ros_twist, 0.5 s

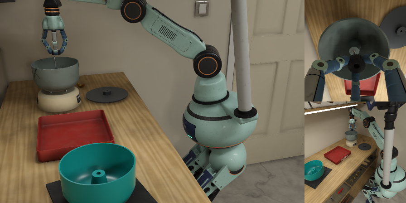R 582 -196 245, 4 6 -100, -87 50 0, 29, tips 0 -22 146, 23 11 146, -17 11 146. Base. Camera 567 1246 585, -26 -89 -38, -96 28 0

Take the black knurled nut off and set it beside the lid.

twist: {linear: {x: -0.012, y: -0.023, z: 0.000}, angular: {x: 0.45, y: -0.15, z: -0.22}}
gripper: {position: 0.014}
thumb: {thumb_x: 0.000, thumb_y: 0.000, thumb_z: 0.000}
index: {index_x: 0.000, index_y: 0.000, index_z: 0.000}
middle: {middle_x: 0.000, middle_y: 0.000, middle_z: 0.000}
cmd_vel: {linear: {x: 0.000, y: 0.000}, angular: {z: 0.000}}
